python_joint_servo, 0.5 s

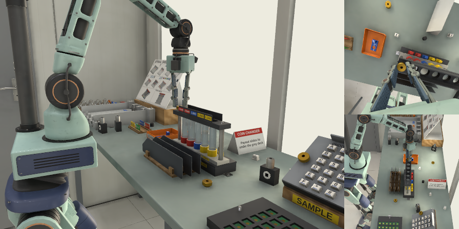R joints -1 13 9 107 -2 61 154, 459 64 201, 0 0 -100, 59 -81 0, 29. Torso joints 355. Base. Camera -27 -887 383, 42 88 -21, 90 -43 0
arm.servo_j([-0.011, 0.225, 0.155, 1.862, -0.036, 1.060, 2.688])
arm.gripper.move(0.029)
torso.move(0.355)
base.move(0.000, 0.000, 0.000)

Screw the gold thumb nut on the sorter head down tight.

arm.servo_j([-0.012, 0.224, 0.154, 1.862, -0.036, 1.059, 2.697])
arm.gripper.move(0.044)
